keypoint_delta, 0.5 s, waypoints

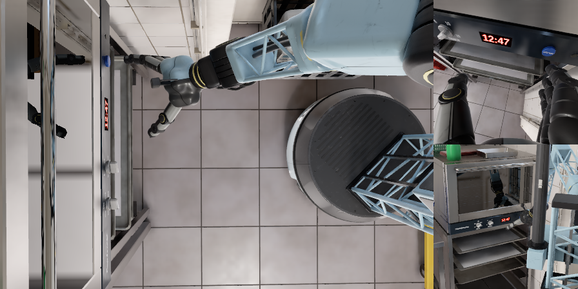R -149 893 120, -73 67 -14, -19 0 98, 152, tips 0 -92 176, 30 90 178, 0 90 178, -30 90 178. Camera 1829, 3 100 0, 100 -3 0

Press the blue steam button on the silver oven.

R463506498499500500500499500t500500500i500500500m500500500r500500500
